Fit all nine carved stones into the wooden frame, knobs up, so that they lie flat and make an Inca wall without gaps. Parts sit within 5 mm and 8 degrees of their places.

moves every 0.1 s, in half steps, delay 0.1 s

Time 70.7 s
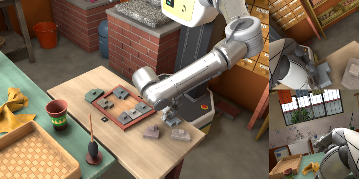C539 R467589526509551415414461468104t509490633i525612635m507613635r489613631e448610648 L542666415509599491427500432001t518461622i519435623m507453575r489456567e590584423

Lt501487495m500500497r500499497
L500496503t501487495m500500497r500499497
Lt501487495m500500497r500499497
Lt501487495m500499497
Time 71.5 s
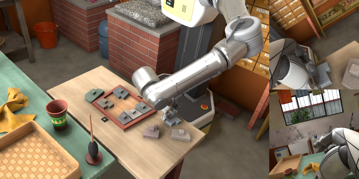C539 R467589526509552415414461468104t509490633i525612635m507613635r489613631e448610648 L542664415509599491427500432001t518461622i519435623m507452568r489454560e590582423

L490440505500520500500t501487495
L483454506500530500500t501487495
L479472505500536500500t501487495
L478490506500538500500t501487495
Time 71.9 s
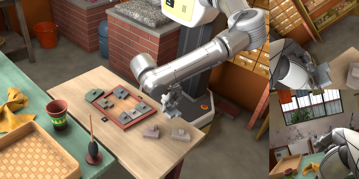C539 R467589526509551415414461468104t509490633i525612635m507613635r489613631e448611647 L539654415507599490417500444001t518461622i519435623m507452568r489454560e588576423

L479496505500538500500t501487495e463480507
L478496506500538500500t501487495e462474508
L479494505499538501500t501487495
L479496508500540500500t501487495
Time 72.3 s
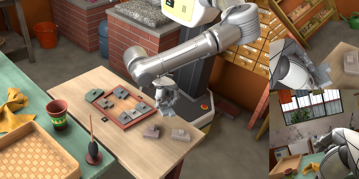C539 R466589526509551415414461468104t509490633i525612635m507613635r489613631e448610647 L534654416504599489405500468001t518461622i519435623m507452568r489454560e582572424

L479498505499540499500t501487495
L479496505499540499500t501487495
L479496505499538501500t501487495
L478496506499538501500t501487495
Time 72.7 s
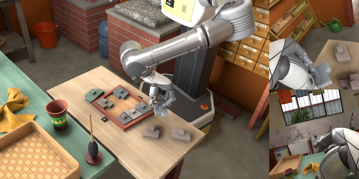C539 R466589526509551415414461468104t509490633i525612635m507613635r489613631e448611647 L529654416501599488400500496001t518461622i519435623m507452568r489454560e579570425

L479496505500538500500t501487495
L479496505500540500500t501487495
L479496505500540500500t501487495
L479496505500540500500t501487495
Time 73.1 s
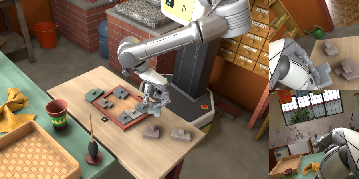C539 R466589526509551415414461468104t509490633i525612635m507613635r489613631e448611647 L525654417497599488402500520001t518461622i519435623m507452568r489454560e577569426

L479496505499538501500t501487495
L479496505499538501500t501487495
L479496505500538500500t501487495
L479496505500538500500t501487495
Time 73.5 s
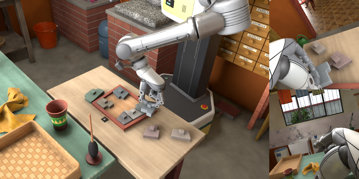C539 R467589526509551415414461468104t509490633i525612635m507613635r489613631e448611647 L520654418493599489413500550001t518461622i519435623m507452568r489454560e575566426

L479496505499540501500t501487495
L480496503499540501500t501487495
L480496503500538500500t500487495
L479496505500538500500t500487495
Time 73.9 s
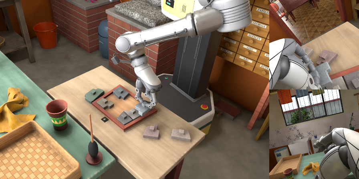C539 R466589526509551415414461468104t509490633i525612635m507613635r489613631e448611647 L515654419491599491428500570001t518461622i519435623m507452568r489454560e576565427

L477496503499538501500t500487495
L477496503499540501500t500487495
L480496503500540500500t500487495
L479496505500540500500t500487495
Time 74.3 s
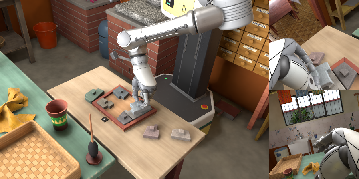C539 R466589526509551415414461468104t509490633i525612635m507613635r489613631e448611647 L510654419489599494453500589001t518461622i519435623m507452568r489454560e577563427

L479496505500538500500t500487495
L477496503499538501500t500487495
L479496502500538503500t500487495
L479496505501540501500t500487495
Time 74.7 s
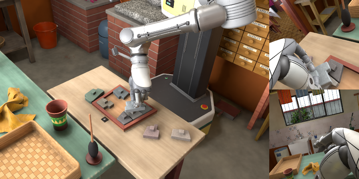C539 R466589526509551415414461468104t509490633i525612635m507613635r489613631e448611647 L505654420488599497480500598001t518461622i519435623m507452568r489454560e579562426

L479496505500540500500t500487495
L477496503499538501500t500487495
L479496502500538503500t500487495
L479496502501538501500t500487495
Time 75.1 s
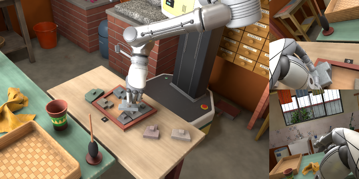C539 R466589526509551415414461468104t509490633i525612635m507613635r489613631e448611647 L500654421487599501507500600001t518461622i519435623m507452568r489454560e582561426

L479496505500540500500t500487495
L479496505499540501500t500487495
L477496503500538503500t500487495
L477496503501538501500t500487495
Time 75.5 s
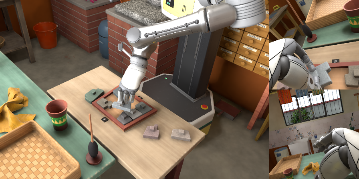C539 R466589526509551415414461468104t509490633i525612635m507613635r489613631e448611647 L496654421488599504532500595001t518461622i519435623m507452568r489454560e585561425

L477496503500538500500t500487495
L480500503499538501500t500487495
L480506503500534503500t500487495
L484514502501528501500t500487495
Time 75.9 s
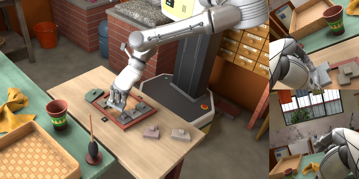C539 R466589526509551415414461468104t509490633i525612635m507613635r489613631e448611647 L491654422490599507556500583001t518461622i519435623m507452568r489454560e586562425

L490522502501518501500t500487495
L497522503500510500500t500487495
L500512503t500487495
Lt500487495
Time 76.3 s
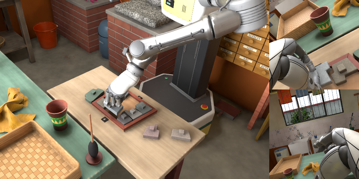C539 R466589526509552415414461468104t509490633i525612635m507613635r489613631e448611647 L489659422491599509568500573001t518461622i519435623m507452568r489454560e586565424

Lt500487495
Lt500487495
L503498500501498499500t500487495
L500502500507496493500t500487495e483498503
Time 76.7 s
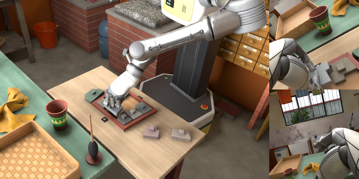C539 R467589526509551415414461468104t509490633i525612635m507613635r489613631e448611647 L489659422491599509568499573001t518461622i519435623m507452568r489454560e585565424

L497504500510496493500t500487495i503513494
L497504500t500487495
L501508501t500487495
L504508501t500487495
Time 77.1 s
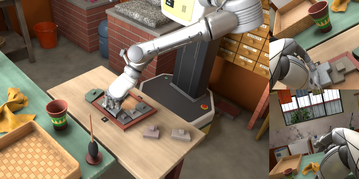C539 R466589526509551415414461468104t509490633i525612635m507613635r489613631e448611647 L488661422494599513567494574001t518461622i520435623m507452568r489454560e583565425

L501508501t500487495
L500508500t500487495
L499508501500502500500t500487495
L500508500t501485494i501513494
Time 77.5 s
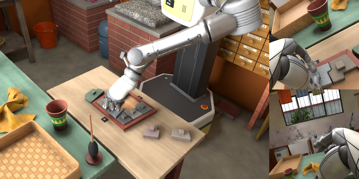C539 R467589526509551415414461468104t509490633i525612635m507613635r489613631e448611647 L488663422494599513567494574001t518461622i520436623m507452568r489454560e583566425

L500506500t501485494
Lt501485494
L503504500499500499500t501485494
L501498501500500500500t501485494
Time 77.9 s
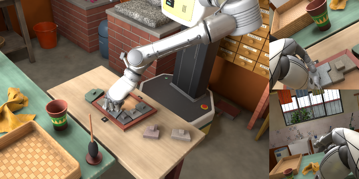C539 R467589526509551415414461468104t509490633i525612635m507613635r489613631e448611647 L488663422494599513567494574001t518462622i520436623m507452568r489454560e582567425

L501498501500500500500t501485494
Lt501484494
Lt501484493
Lt501484493
Lt501484493
L503500500t501490496i501508496
Lt500498499i500502499
L501498501499500499500t500501500i500499500
L501498501
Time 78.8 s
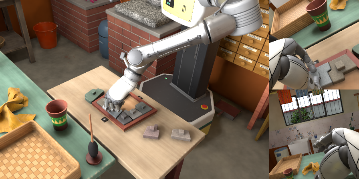C539 R467589526509551415414461468104t509490633i525612635m507613635r489613631e448611647 L488663422494599513567494574001t518462623i520436623m507452568r489454560e583566425

L501498501500500500500t500501500i500498500
L501494501t500502500
L501490501t499504500i499496500
L501486501t499507500i499494500m500501504r500502504
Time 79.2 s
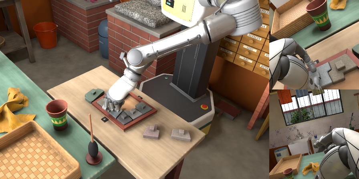C539 R466589526509551415414461468104t509490633i525612635m507613635r489613631e448611647 L488662422495599513567494574004t517463623i520434623m507452568r489454560e583566425

L501486501m500500506r500501506
L501488501i499497501m500500506r500501507
Lm500500507r500501506
Li499500500r500501505
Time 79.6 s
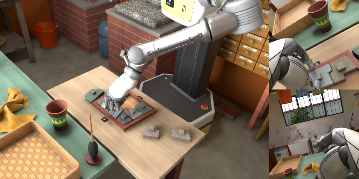C539 R467589526509551415414461468104t509490633i525612635m507613635r489613631e448611647 L488660422495599513567494574013t516470623i518429624m507452575r489455567e584565425

Lm500501504r500501503
L506494500500498500500
L520482494500494503500r500500501
L542470485503490506500
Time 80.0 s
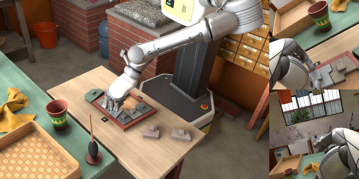C539 R466589526509551415414461468104t509490633i525612635m507613635r489613631e448611647 L489660422494599513566494574012t516470623i518429623m507453579r489457571e585564425

L570470473505484510500
L591480465506478511500
L601492461506474511500
L602498462506472511500
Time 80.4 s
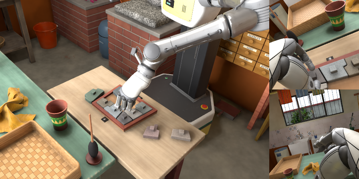C539 R467589526509551415414461467104t509490633i525612635m507613635r489613631e448611647 L503655416486598515557496582012t516470623i518429623m507453580r489456571e604562424

L602500462505474513500
L602500462505474513500
L602500462503474514500e585490520
L601500463503474514500e580488523
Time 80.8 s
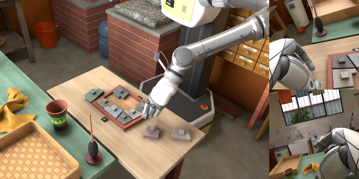C539 R467589526509551415414461467104t509490633i525612635m507613635r489613631e448611647 L524655407474595514540497591012t516470623i518429623m507453580r489456571e624560427

L599498462502474513500
L598502463502474513500
L588510468500478511500
L574516474500482508500
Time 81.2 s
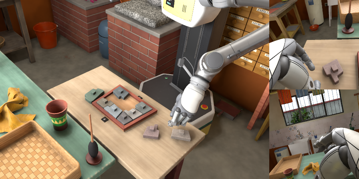C539 R467589526509551415414461467104t509490633i525612635m507613635r489613631e448611648 L541655400463592510525499597012t516470623i518429623m507453580r489456571e636558431

L548522482500488506500
L525522491499492504500
L510514498
hold
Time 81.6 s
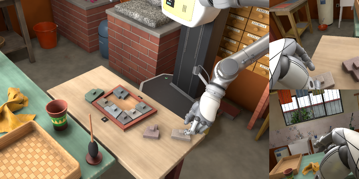C539 R467589526509552415414461467104t509490633i525612635m507613635r489613631e448611647 L552660395457590507515500599012t516470623i518429623m507453580r489456571e642559434

hold
hold
L492504503
L485512505
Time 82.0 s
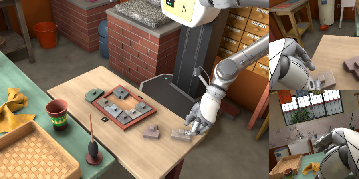C539 R467589526509551415414461468104t509490633i525612635m507613635r489613631e448611647 L552661396457590506515500599012t516470623i518429623m507453580r489456571e641559433

L483520503501500499500
L486520503t500497500i500501500
L493516502t501494500i501505500
L497510503
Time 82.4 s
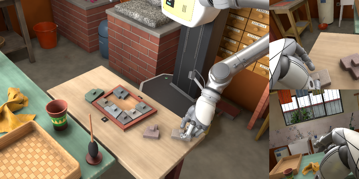C539 R467589526509552415414461468104t509490633i525612635m507613635r489613631e448611647 L549664396458590507515499599011t517468623i518429624m507453580r489456571e638561431

Lt501494500i500505500
Lt500499499i500505500
Li500505500
Lt501496499i501503499
